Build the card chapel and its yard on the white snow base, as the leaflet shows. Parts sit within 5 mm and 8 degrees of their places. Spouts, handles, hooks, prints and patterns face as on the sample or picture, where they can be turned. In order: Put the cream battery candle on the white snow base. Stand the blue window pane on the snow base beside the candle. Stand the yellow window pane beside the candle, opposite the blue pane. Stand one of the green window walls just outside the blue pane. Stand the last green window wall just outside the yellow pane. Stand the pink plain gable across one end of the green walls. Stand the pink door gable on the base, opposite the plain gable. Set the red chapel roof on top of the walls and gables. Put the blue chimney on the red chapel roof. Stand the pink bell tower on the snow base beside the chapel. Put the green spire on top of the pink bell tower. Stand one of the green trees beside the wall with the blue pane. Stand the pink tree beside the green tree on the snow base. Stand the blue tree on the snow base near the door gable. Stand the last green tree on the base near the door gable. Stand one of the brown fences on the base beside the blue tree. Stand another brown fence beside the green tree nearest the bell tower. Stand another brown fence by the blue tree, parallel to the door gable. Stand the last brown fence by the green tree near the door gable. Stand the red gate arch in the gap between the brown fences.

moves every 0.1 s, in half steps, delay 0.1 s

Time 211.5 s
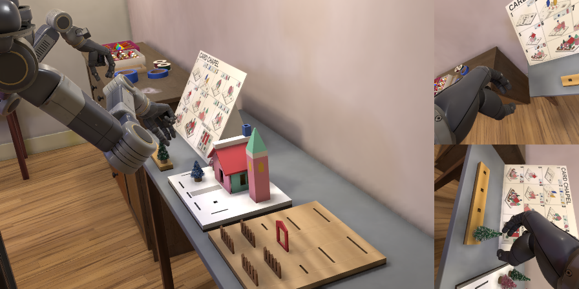C523 R449637603546588492515501599037t514521624i524573625m506573625r490540566l479539560e443603506 L393602673500600500431500428028t515475624i524432625m506432625r490460566l479461559e322601628

R483500500
hold
hold
R500512500
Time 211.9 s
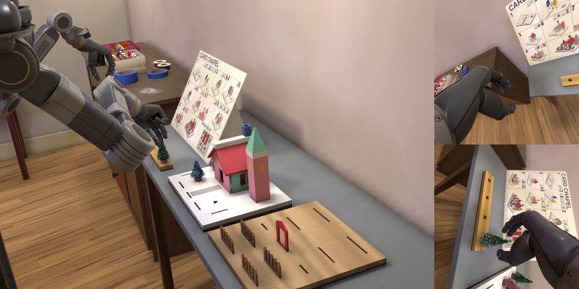C523 R445638604546588493515500599037t514521624i524573625m506573625r490540566l479539560e442603508 L393602673500600500431500428028t515475624i524432625m506432625r490460566l479461559e322601628

R500524500t501502500i500498500m500498500
R499528498t501505499i500499500r500500499l500500499
R499526498t500502500i500498500r500501500l500501500
R499516496t500503500i500500501l500500499
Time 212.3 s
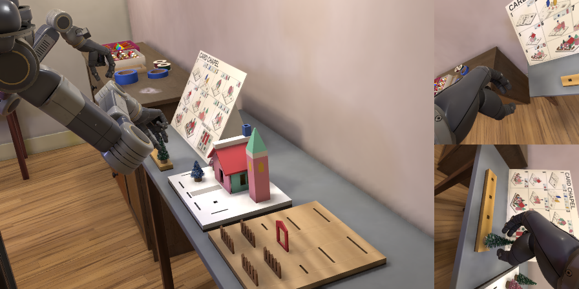C523 R445642604546588493515500599034t515522624i524571625m506572625r490540566l479539560e441604507 L393602673500600500431500428028t515475624i524432625m506432625r490460566l479461559e322601628

Rt500499500i500499500r500500501l500500501
Rt500503500m500498500r500500499l500500499
Ri500496500m500496500r500499500l500500501
Rt500503500i500496500m500496500
